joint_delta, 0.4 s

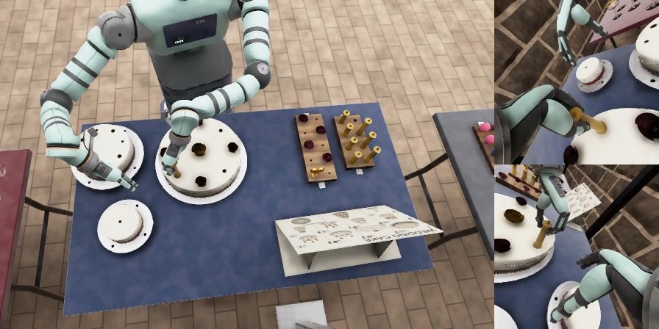R joints 42 65 2 94 118 -103 18, 550 -363 194, -7 11 -99, 81 59 1, 81, tips 13 -10 103, 18 89 104, 3 90 105. L joints 96 6 -58 67 77 -81 56, 549 -208 169, -2 -3 -100, -71 70 -1, 16, tips 13 -23 105, 18 -52 105, 3 -51 105. Torso joints 152. Base. Camera 991 -172 1117, -35 19 -92, 37 93 5

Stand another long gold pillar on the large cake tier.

Rt500500500i500500500 L500500500500500500500521t500511500i500487500m500486500 B500500500
